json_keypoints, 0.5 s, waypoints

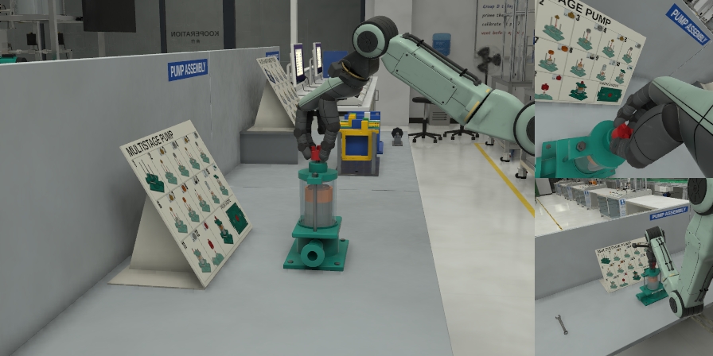R 581 -154 224, 2 0 -100, 79 -62 1, 17, tips 23 39 148, 32 74 149, 6 76 148, -14 52 68. Base. Camera 437 1217 448, 18 -96 -20, -98 -18 -1
{"arm": {"points": [579.1, -153.4, 344.3, 566.4, -142.5, 224.0, 595.5, -165.3, 224.6], "thumb": [22.9, 38.7, 147.7], "index": [31.9, 73.6, 149.1], "middle": [6.5, 76.0, 148.3], "ring": [-14.2, 52.0, 67.6]}, "base": [0.0, 0.0, 0.000]}

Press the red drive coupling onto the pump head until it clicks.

{"arm": {"points": [579.1, -155.7, 346.8, 570.8, -148.5, 226.8, 588.2, -162.0, 226.8], "thumb": [24.9, 78.2, 128.9], "index": [27.6, 53.3, 141.2], "middle": [6.7, 57.3, 140.3], "ring": [-13.8, 51.4, 67.5]}, "base": [-0.1, 0.0, 0.000]}
